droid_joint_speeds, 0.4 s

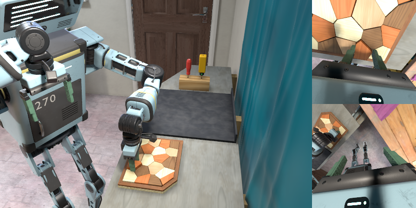R joints 130 35 -77 97 -63 113 -109, 399 -167 447, 0 0 -100, 0 -100 0, 110. L joints 87 24 -91 95 73 -84 100, 455 81 48, 2 0 -100, 47 -88 1, 50. Torso joints 493. Base. Camera 1050 -467 877, -54 63 -55, 77 63 -3

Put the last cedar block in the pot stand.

[0.00, 0.00, 0.00, 0.00, 0.00, 0.00, 0.00, 0.00, -0.03, -0.01, -0.01, -0.03, -0.02, 0.02, -0.02, 0.59, 0.000, 0.000, 0.000, 0.000]
